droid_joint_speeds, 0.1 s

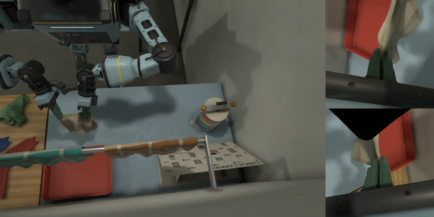R joints 117 38 -88 125 55 -75 -3, 508 -75 229, 58 25 -77, 80 0 60, 2. L joints 127 26 -102 118 56 -69 8, 519 25 213, 59 -22 -78, -80 -2 -60, 3. Torso joints 407. Base. Camera 832 252 1106, -35 13 -93, 9 99 10

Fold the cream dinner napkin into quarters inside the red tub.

[-0.13, 0.00, -0.06, -0.13, -0.58, 0.14, 0.05, 1.00, -0.04, -0.19, -0.14, -0.20, -0.58, -0.17, 0.18, 1.00, -0.001, 0.000, 0.000, 0.00]
